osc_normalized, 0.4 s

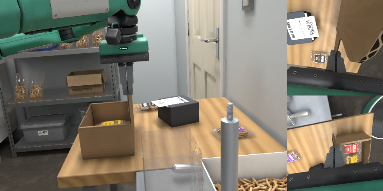R 677 -156 982, -1 9 -100, -100 1 1, 2. L 680 154 980, 0 0 -100, -100 0 0, 2. Base. Camera 700 -820 1146, 2 96 -26, 100 -4 -7

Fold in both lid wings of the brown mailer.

[-0.069, 0.009, -0.003, 0.000, 0.002, -0.338, 1.00, -0.071, -0.005, 0.002, 0.001, -0.005, 0.340, 0.99, 0.000, 0.000, 0.000]
